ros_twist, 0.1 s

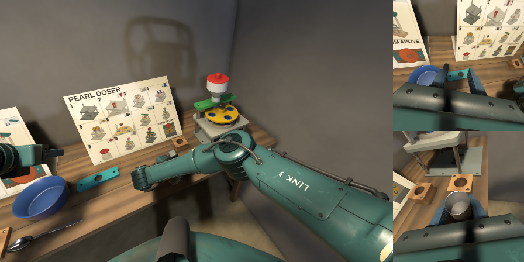R 512 -6 44, 58 -63 -52, -74 -67 -1, 49. L 453 385 223, 71 4 -71, 5 -100 -1, 44. Base. Camera 113 -8 580, 74 -7 -67, -10 -99 0

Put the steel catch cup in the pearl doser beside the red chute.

right_twist: {linear: {x: -0.006, y: -0.015, z: 0.170}, angular: {x: 0.02, y: 0.08, z: 0.19}}
right_gripper: {position: 0.038}
left_twist: {linear: {x: 0.000, y: 0.000, z: 0.000}, angular: {x: 0.00, y: 0.00, z: 0.00}}
left_gripper: {position: 0.044}
cmd_vel: {linear: {x: 0.000, y: 0.000}, angular: {z: 0.00}}
